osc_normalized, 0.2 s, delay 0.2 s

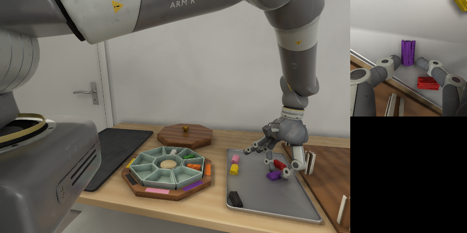R 396 -564 851, -4 11 -99, 95 32 0, 28, tips 0 -27 176, 30 122 159, 0 25 178, -30 124 157. Base. Camera -155 -222 1193, 96 -1 -27, -2 -100 -2

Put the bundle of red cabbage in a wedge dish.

[0.000, 0.000, 0.000, 0.000, 0.000, 0.000, 0.74, 0.000, 0.000, 0.000, 0.000, 0.000, 0.000, 0.000, 0.000, 0.000, 0.000, -0.006, 0.006, 0.000, 0.000, 0.000]
